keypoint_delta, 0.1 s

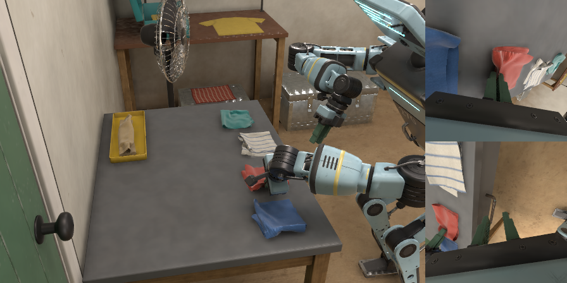R 345 751 1205, -42 89 -15, 73 43 53, 27. L 156 772 992, -10 79 60, -13 -61 78, 3. Base. Camera 1554, -1 53 85, 100 2 0

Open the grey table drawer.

R505520475486492510491496498 L500500500499497503501503496 B500500500
